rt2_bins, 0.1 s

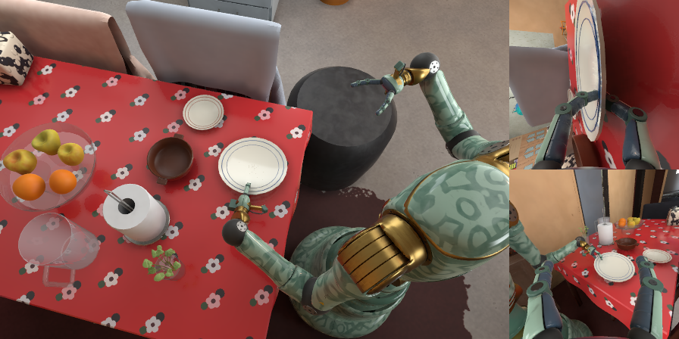R 350 -86 264, 4 100 -7, 100 -5 -9, 83, tips 0 -50 96, 0 49 97. L 376 236 43, 65 -60 -46, -34 31 -89, 0, tips 0 9 95, 0 1 94. Camera 80 382 959, 33 -19 -92, -52 -85 -1

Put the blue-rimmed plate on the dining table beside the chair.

0 128 128 128 128 128 128 0 128 128 128 128 128 128 127 129 123 131 132 128 255 128 127 128 128 128 129
